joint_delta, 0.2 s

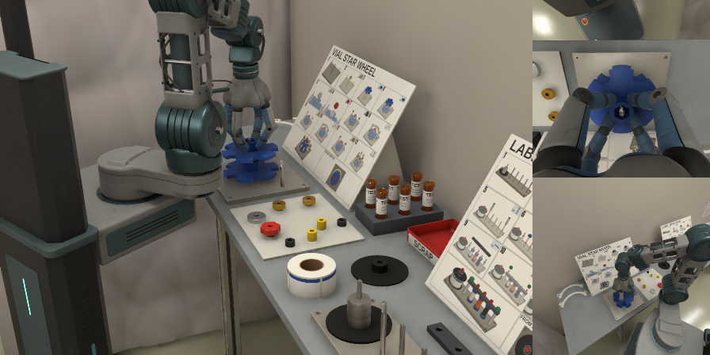R joints 74 -93 -8 132 0 56 3, 348 -76 101, 0 0 -100, 96 28 0, 32, tips 0 -24 157, 25 0 157, 0 27 157, -26 0 157. Torso joints 575. Base. Camera -757 -1177 687, 66 63 -40, 68 -73 -4

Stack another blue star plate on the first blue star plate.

R499501506507500487500485t500513494i481503491m500478490r520503491
